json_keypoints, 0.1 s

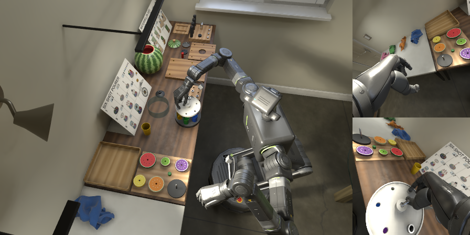R 458 -266 145, 0 18 -98, 93 37 7, 9, tips 14 31 124, 15 65 125, 6 43 73, -10 40 65, -21 39 59. L 433 351 319, 0 0 -100, -100 0 0, 33, tips 15 -13 125, 15 -80 126, 6 -43 74, -10 -41 66, -22 -39 59. Base. Camera 567 596 1314, -5 -55 -83, -99 13 -3
{"right": {"points": [458.3, -288.5, 262.8, 444.8, -271.7, 143.9, 471.3, -261.2, 145.8], "thumb": [14.0, 30.7, 123.6], "index": [15.3, 65.3, 124.6], "middle": [6.2, 43.2, 73.0], "ring": [-10.0, 40.4, 65.0], "little": [-21.2, 39.5, 59.1]}, "left": {"points": [432.9, 351.1, 438.8, 406.6, 351.1, 318.8, 460.0, 350.9, 318.9], "thumb": [14.7, -13.4, 124.6], "index": [15.1, -80.0, 125.9], "middle": [6.0, -43.5, 74.3], "ring": [-10.0, -40.7, 65.7], "little": [-21.7, -39.3, 59.2]}, "base": [0.0, 0.0, 0.000]}

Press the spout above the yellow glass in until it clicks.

{"right": {"points": [458.8, -287.8, 261.1, 438.2, -273.3, 142.3, 472.3, -259.8, 143.7], "thumb": [16.0, 22.7, 125.6], "index": [14.6, 65.7, 124.7], "middle": [6.6, 42.8, 72.8], "ring": [-10.1, 41.1, 64.7], "little": [-20.9, 39.5, 59.2]}, "left": {"points": [433.9, 350.2, 439.3, 407.6, 350.4, 319.2, 461.1, 350.2, 319.4], "thumb": [14.5, -13.5, 124.6], "index": [15.2, -79.5, 125.9], "middle": [6.1, -43.5, 74.4], "ring": [-10.0, -40.4, 65.1], "little": [-21.4, -39.4, 59.3]}, "base": [-0.2, -0.1, 0.000]}
